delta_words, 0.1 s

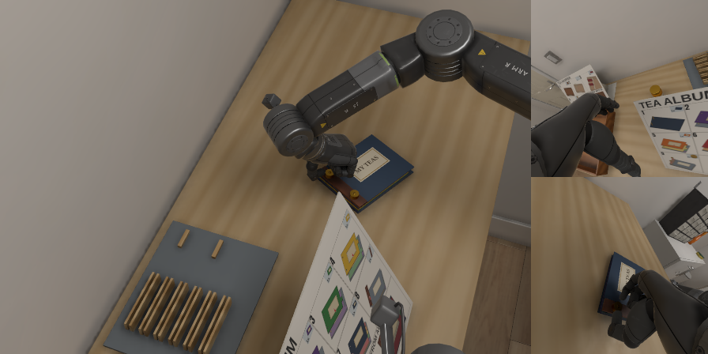R 103 1085 889, -1 100 0, 89 1 46, 10, tips 18 29 106, 18 65 108, 6 43 74, -10 40 64, -21 39 58. L 31 797 240, 0 100 0, 99 0 13, 96, tips 15 12 123, 21 -106 124, 4 -106 125, -13 -107 122, -28 -104 102. Base. Camera 1116, -2 78 63, 100 2 0

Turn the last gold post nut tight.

R right 1 away 1 ccw 29t500500501i500499500m500500500r500500501l500500501 L right 0 B500500500
